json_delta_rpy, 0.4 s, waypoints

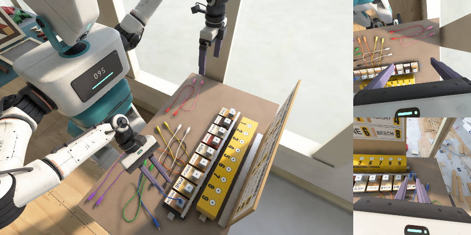R 492 -145 147, 69 -12 -72, -18 -98 0, 27. L 406 345 293, 0 0 -100, 0 100 0, 128. Base. Camera 655 -271 788, -35 49 -80, 84 53 -4

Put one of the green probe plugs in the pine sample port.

{"right": {"position": {"x": -39.1, "y": 10.0, "z": -2.8}, "rotation": {"roll": 4.3, "pitch": 21.1, "yaw": -19.1}, "grip": 0.23}, "left": {"position": {"x": 0.2, "y": -0.1, "z": -0.2}}}
